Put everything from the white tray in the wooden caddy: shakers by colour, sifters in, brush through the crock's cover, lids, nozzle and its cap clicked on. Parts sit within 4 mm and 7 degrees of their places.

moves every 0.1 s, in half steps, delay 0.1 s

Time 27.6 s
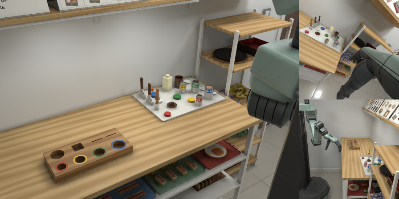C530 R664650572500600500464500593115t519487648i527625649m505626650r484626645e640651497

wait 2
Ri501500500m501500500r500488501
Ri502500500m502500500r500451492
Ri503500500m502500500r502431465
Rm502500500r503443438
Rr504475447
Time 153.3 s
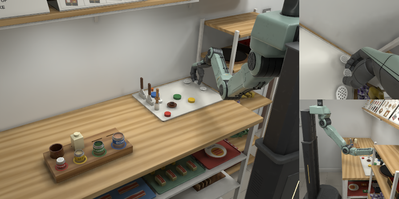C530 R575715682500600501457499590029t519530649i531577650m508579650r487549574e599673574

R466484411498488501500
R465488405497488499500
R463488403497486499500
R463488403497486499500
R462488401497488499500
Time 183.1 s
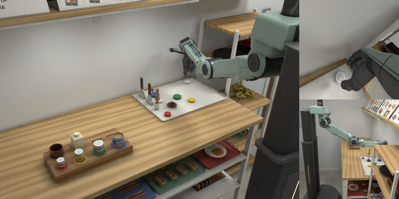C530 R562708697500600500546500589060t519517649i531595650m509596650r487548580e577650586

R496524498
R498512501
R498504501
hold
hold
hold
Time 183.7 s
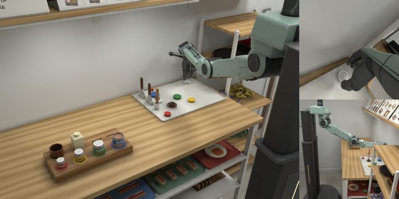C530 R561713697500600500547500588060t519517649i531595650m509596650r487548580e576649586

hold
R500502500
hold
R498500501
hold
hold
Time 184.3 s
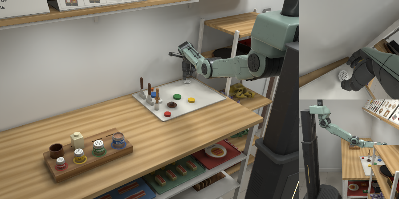C530 R561713697500600500547500588060t519517649i531595650m509596650r487548580e576649586

hold
R502514499
R502528499
R502534499
R501534502
R501528502
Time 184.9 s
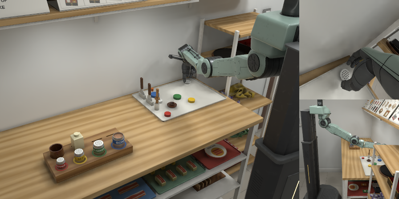C530 R561718697501600500547500588060t519517649i531595650m509596650r487548580e576648587

R500518500
R499510498
hold
R500502500
hold
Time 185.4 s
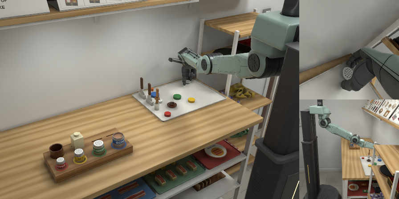C530 R561722697500600500547500588059t519517649i531595650m509595650r487548580e576644588

Rt500502500i500498500m500498500
Rt500505500i500495500m500494500
Ri500495500
Rt500505500i500495500m500494500
Rt501505500i500495500m500494500
Rt501505500i500495500m500494500
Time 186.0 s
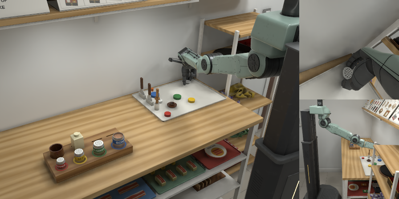C530 R561722697500600500547500588049t519520649i531589650m509588650r487548580e576644588

Rt500506500i500495500m500494500
Rt500501500i500495500m500499500
Rt500501499i500495500
Ri500494500
Rt500506499i500499499m500497499
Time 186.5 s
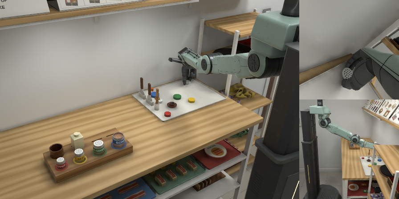C530 R561722697500600500547500588043t519521649i531582650m509584650r487548580e576644589

Rt501508499m500496499r500500497
R499500498r500500496
R498486497500498500500i499498500
R497472495500496500500r500501497
R495470484500494500500
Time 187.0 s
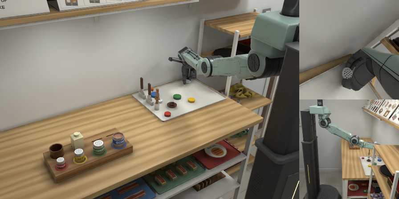C530 R561720697500600500546500589042t520522649i531582650m509584650r487548576e576647587

R490478471500492500500
R488484463500492500500
R488486463500492500500
R485486460500490500500
R482486446498486501500
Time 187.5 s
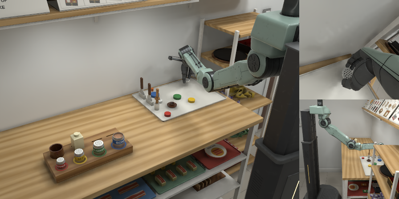C530 R558715688500600501539499592041t520522649i531582650m509584650r487549574e578663578

R478486436497486499500
R475486426499484498500
R470486418500482500500
R468486410498482501500
R465484405497480499500
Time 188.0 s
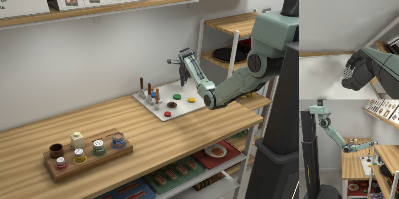C530 R551710668500600502525498597041t520522649i531582650m509584650r487549574e579679563

R465484402497480499500t499506500r500500499
R464486400497480499500
R465486402497480499500
R465486402496480500500
R465484402496478500500
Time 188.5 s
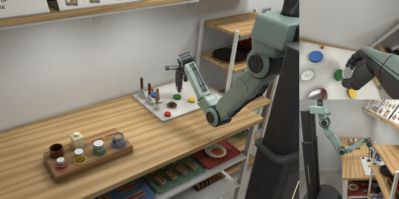C530 R542706641500600502506498600041t519522649i531582650m509584650r487549573e580691545

R465484402497478499500
R465486402497480499500
R463486403497480499500
R463484403497480499500
R463484403497480499500
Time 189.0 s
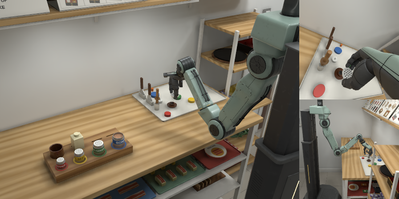C530 R532701613500600502486498599041t519522649i531582650m509584650r487549573e582697530

R463486403496480500500
R463486403496478500500
R462484404498478501500
R457484404498480501500
R453484405497480499500
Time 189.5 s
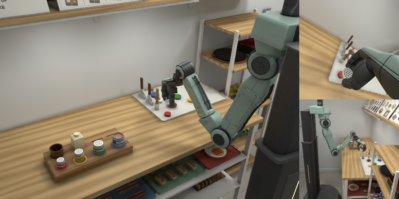C530 R523697586500600502467498594041t519522649i531582650m509584650r487549573e583700519

R450484408497478499500
R445484412498478501500
R442484414499478503500
R437482417500478504500
R433484419500478504500
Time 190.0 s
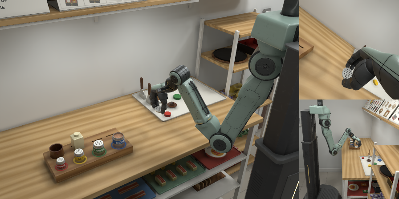C530 R508692561499600503448497585041t519522649i531582650m509584650r487549573e580701512

R428484422499478503500
R424484427498480501500
R420484431497480502500
R416486433497478499500t501506499
R416486436498478497500
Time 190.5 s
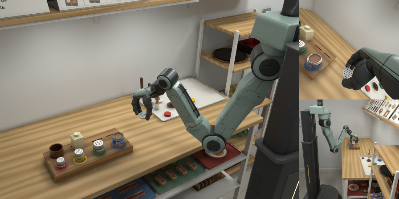C530 R488688540497600502432497573041t519522649i531582650m509584650r487549573e569698508

R416486436496480498500
R417490438496480498500
R424496443499480498500
R440506454499482503500
R465524472499488503500
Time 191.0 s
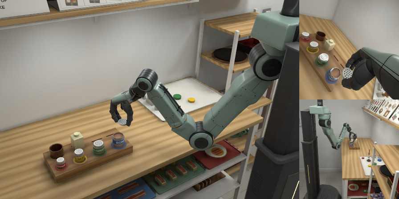C530 R467686523501600501419500559041t519522649i531582650m509584650r487549573e553691504

R485536490498494501500
R495534499
R498524501
R500514500
R500506500
